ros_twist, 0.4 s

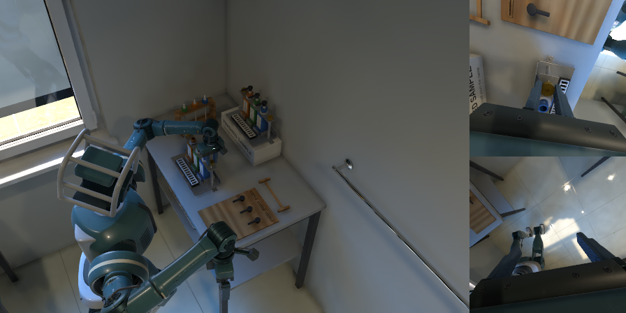R 362 -316 472, 0 0 -100, 0 -100 0, 110. L 415 425 170, -1 1 -100, -94 -34 0, 24. Base. Camera 282 -953 1640, 12 68 -72, 99 -16 1

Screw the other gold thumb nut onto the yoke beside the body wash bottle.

right_twist: {linear: {x: 0.000, y: 0.000, z: 0.000}, angular: {x: 0.00, y: 0.00, z: 0.00}}
right_gripper: {position: 0.110}
left_twist: {linear: {x: 0.000, y: 0.002, z: -0.006}, angular: {x: 0.00, y: 0.00, z: 0.00}}
left_gripper: {position: 0.014}
cmd_vel: {linear: {x: 0.000, y: 0.000}, angular: {z: 0.000}}
